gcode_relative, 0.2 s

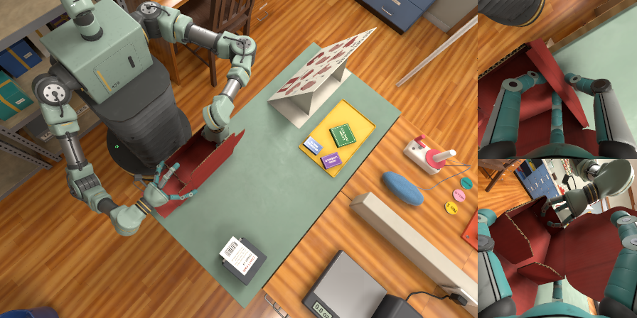R 509 -110 954, -3 100 -7, 87 6 50, 142, tips 0 -97 136, 78 45 140, -82 48 138. L 502 97 899, 0 3 -100, 0 100 3, 30, tips 0 22 147, 22 -13 147, -18 -12 146. Base. Camera 762 -199 1919, -13 28 -95, 73 68 10

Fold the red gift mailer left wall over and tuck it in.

T1 G91 G1 X0.1 Y-0.9 Z-0.4
T1 M100 (thumb) 0.0 2.4 0.6
T1 M100 (index) -4.0 -2.0 1.3
T1 M100 (middle) 2.5 -2.1 1.0
T2 G91 G1 X0.0 Y0.0 Z0.0 A0.0 B0.0 C0.0 S48.1
T2 M100 (thumb) 0.0 8.0 0.0
T2 M100 (index) 4.4 -2.2 0.0
T2 M100 (middle) -6.5 -3.3 0.1
